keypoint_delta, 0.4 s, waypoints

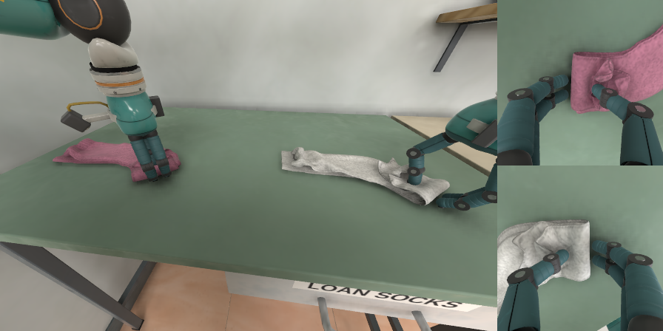R 322 200 214, -4 99 10, 46 11 -88, 32, tips 0 -24 145, 12 24 147, -12 25 146. L -190 198 277, -5 99 9, -56 -10 82, 32, tips 0 25 145, 12 -24 146, -12 -24 146. Base. Head 9 36. Camera 359, 0 58 81, 100 0 0

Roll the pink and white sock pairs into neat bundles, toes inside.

R499503501504501493498499504t500503501i500495500m500496500 L499504501505501493498499503t500496501i500504500m500504500 B500500500
